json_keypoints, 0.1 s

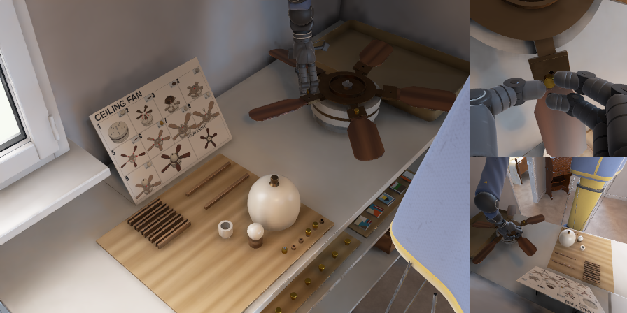R 903 -248 941, -21 3 -98, -89 42 21, 4, tips 0 -15 159, 15 15 161, -15 7 158. Base. Camera -250 747 1996, 64 -39 -66, -55 -84 -3
{"arm": {"points": [928.4, -252.0, 1058.7, 913.5, -252.9, 939.0, 892.5, -243.0, 943.9], "thumb": [0.0, -15.2, 158.7], "index": [15.2, 15.0, 161.0], "middle": [-15.2, 7.1, 158.1]}, "base": [0.0, 0.0, 0.000]}

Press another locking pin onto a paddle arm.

{"arm": {"points": [927.5, -251.0, 1059.0, 911.0, -251.3, 939.7, 893.3, -242.9, 943.8], "thumb": [0.0, -10.7, 156.3], "index": [15.2, 7.8, 157.6], "middle": [-15.2, 7.8, 158.2]}}
